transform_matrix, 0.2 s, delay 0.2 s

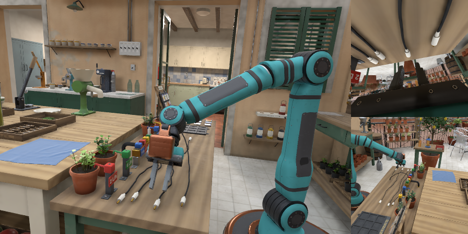R 601 238 60, 16 66 -74, -98 20 -3, 29. Camera 581 793 382, -3 -98 -20, -100 2 6
matrix: -0.133 -0.979 0.156 0.601 -0.726 0.203 0.656 0.238 -0.674 -0.026 -0.738 0.060; gripper: 0.029

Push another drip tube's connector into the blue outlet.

matrix: -0.164 -0.973 0.161 0.601 -0.690 0.230 0.687 0.242 -0.705 0.002 -0.709 0.047
